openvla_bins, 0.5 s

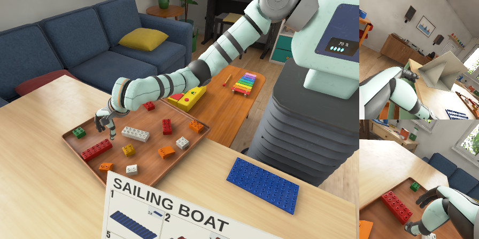R -239 43 634, -13 83 55, -79 -42 45, 44, tips 13 11 104, 18 67 105, 3 68 105. L 561 235 387, -89 -19 42, 43 -66 61, 81, tips 13 10 103, 18 -89 104, 3 -89 105. Base. Camera 549, 0 -71 -70

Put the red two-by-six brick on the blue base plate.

99 151 125 128 150 148 140 128 128 128 128 128 128 128 128 128 128 128 128 128 128 128 255 128 128 128 128 128 128 128 128 128 128 128 128
